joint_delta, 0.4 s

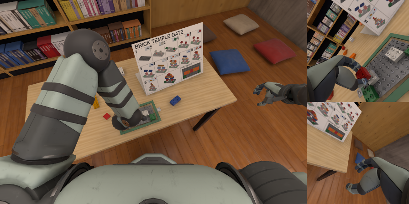R joints 138 102 60 123 78 17 -61, 391 -443 939, -2 0 -100, 98 -17 -2, 44, tips 13 11 104, 20 67 105, 5 68 105, -8 34 55. L joints 110 -11 30 130 60 37 65, 378 139 784, -1 1 -100, -94 -35 0, 26, tips 13 -20 104, 19 -58 105, 5 -58 105, -8 -36 47. Torso joints 708. Base. Head 0 62. Camera 116 -1 1423, 47 0 -88, 0 -100 0

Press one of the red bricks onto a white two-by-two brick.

R499501499500498501499499t500500500i500500500m500500500r500500500 L493501502498508501503485t502475491i499514496m499514495r500500500 B500500500
